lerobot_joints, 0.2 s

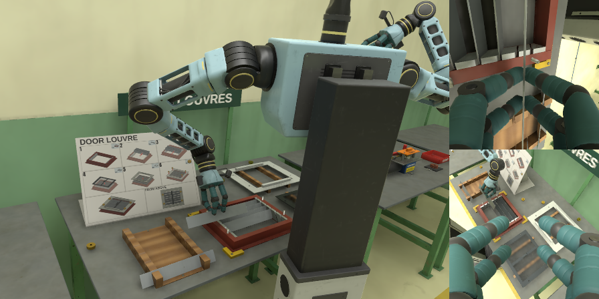R joints 7 72 44 115 132 -105 60, 325 -308 617, 20 73 -66, 96 -27 -1, 30, tips 19 -23 131, 19 23 131, -19 23 131, -19 -23 131. L joints 41 59 -92 104 86 -71 62, 200 219 93, -56 -17 -81, -76 -28 58, 0, tips 18 6 130, 19 -6 130, -19 -6 131, -19 5 131. Torso joints 894. Base. Camera -759 504 685, 90 -27 -35, -26 -96 9
{"right_j1.pos": 6.7, "right_j2.pos": 71.8, "right_j3.pos": 43.8, "right_j4.pos": 114.8, "right_j5.pos": 132.4, "right_j6.pos": -105.2, "right_j7.pos": 59.7, "right_grip.pos": 27, "right_thumb_x.pos": 18.6, "right_thumb_y.pos": -23.1, "right_thumb_z.pos": 131.3, "right_index_x.pos": 18.6, "right_index_y.pos": 22.9, "right_index_z.pos": 130.9, "right_middle_x.pos": -18.6, "right_middle_y.pos": 22.9, "right_middle_z.pos": 130.9, "right_ring_x.pos": -18.6, "right_ring_y.pos": -22.9, "right_ring_z.pos": 130.9, "left_j1.pos": 41.0, "left_j2.pos": 58.5, "left_j3.pos": -92.3, "left_j4.pos": 104.4, "left_j5.pos": 86.0, "left_j6.pos": -70.7, "left_j7.pos": 61.8, "left_grip.pos": 0, "left_thumb_x.pos": 18.5, "left_thumb_y.pos": 5.8, "left_thumb_z.pos": 129.7, "left_index_x.pos": 18.6, "left_index_y.pos": -6.0, "left_index_z.pos": 130.4, "left_middle_x.pos": -18.6, "left_middle_y.pos": -6.3, "left_middle_z.pos": 130.7, "left_ring_x.pos": -18.6, "left_ring_y.pos": 5.4, "left_ring_z.pos": 131.0, "t1.pos": 893.8, "forward.pos": 0.0, "left.pos": 0.0, "turn_left.pos": 0.0}

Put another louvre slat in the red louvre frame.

{"right_j1.pos": 6.7, "right_j2.pos": 71.9, "right_j3.pos": 43.8, "right_j4.pos": 114.7, "right_j5.pos": 132.5, "right_j6.pos": -105.2, "right_j7.pos": 59.6, "right_grip.pos": 27, "right_thumb_x.pos": 18.6, "right_thumb_y.pos": -23.2, "right_thumb_z.pos": 131.6, "right_index_x.pos": 18.6, "right_index_y.pos": 23.4, "right_index_z.pos": 131.5, "right_middle_x.pos": -18.6, "right_middle_y.pos": 23.4, "right_middle_z.pos": 131.5, "right_ring_x.pos": -18.6, "right_ring_y.pos": -23.4, "right_ring_z.pos": 131.5, "left_j1.pos": 45.1, "left_j2.pos": 45.9, "left_j3.pos": -92.6, "left_j4.pos": 98.6, "left_j5.pos": 86.8, "left_j6.pos": -73.8, "left_j7.pos": 68.8, "left_grip.pos": 0, "left_thumb_x.pos": 18.5, "left_thumb_y.pos": -11.2, "left_thumb_z.pos": 119.5, "left_index_x.pos": 18.6, "left_index_y.pos": 21.2, "left_index_z.pos": 111.9, "left_middle_x.pos": -18.6, "left_middle_y.pos": 21.2, "left_middle_z.pos": 112.0, "left_ring_x.pos": -18.6, "left_ring_y.pos": -23.2, "left_ring_z.pos": 111.0, "t1.pos": 893.0, "forward.pos": -0.2, "left.pos": 0.0, "turn_left.pos": 0.0}
